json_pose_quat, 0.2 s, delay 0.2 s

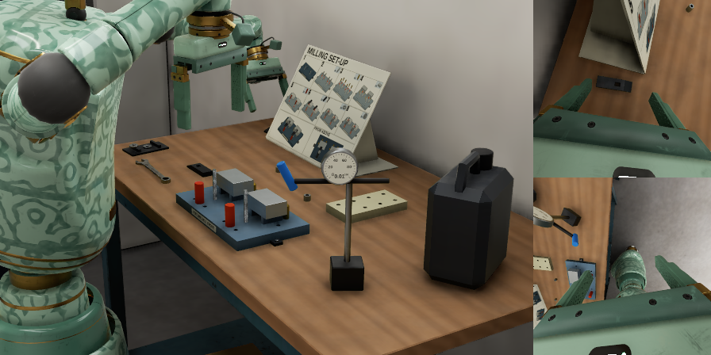R 397 -334 333, -1 0 -100, -61 -79 0, 110. L 456 630 69, 30 -48 -83, -83 -55 1, 101. Base. Camera 525 -1628 716, -3 93 -35, 100 3 -1
{"right": {"position": [0.397, -0.334, 0.333], "rotation": [0.001, -0.947, 0.320, 0.004], "gripper": 0.110}, "left": {"position": [0.456, 0.630, 0.069], "rotation": [0.146, 0.842, -0.451, 0.257], "gripper": 0.101}, "base": [0.000, 0.000, 0.000]}

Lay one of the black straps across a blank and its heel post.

{"right": {"position": [0.397, -0.333, 0.333]}, "left": {"position": [0.463, 0.629, 0.058], "rotation": [0.136, 0.852, -0.433, 0.262]}}
